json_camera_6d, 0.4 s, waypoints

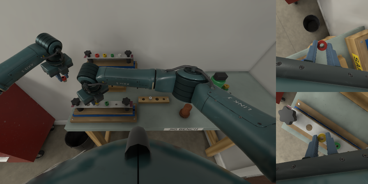R -198 41 543, -22 46 86, 70 -54 46, 20. L -385 -76 593, -30 47 83, 56 -62 55, 23. Base. Head 0 49. Camera 555, 0 -66 -75
{"right": {"position": [-0.198, 0.041, 0.543], "rotation": [-0.675, -0.709, 0.203, 0.704, -0.537, 0.465], "gripper": 0.020}, "left": {"position": [-0.385, -0.076, 0.593], "rotation": [-0.771, -0.632, 0.073, 0.559, -0.619, 0.552], "gripper": 0.023}, "base": [0.000, 0.000, 0.000], "head": [0.001, 0.852]}

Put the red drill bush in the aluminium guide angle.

{"right": {"position": [-0.198, 0.047, 0.549], "rotation": [-0.681, -0.702, 0.207, 0.700, -0.541, 0.466], "gripper": 0.000}, "left": {"position": [-0.384, -0.076, 0.594], "rotation": [-0.771, -0.632, 0.073, 0.559, -0.619, 0.552], "gripper": 0.000}, "base": [0.000, 0.000, -0.001], "head": [0.003, 0.850]}
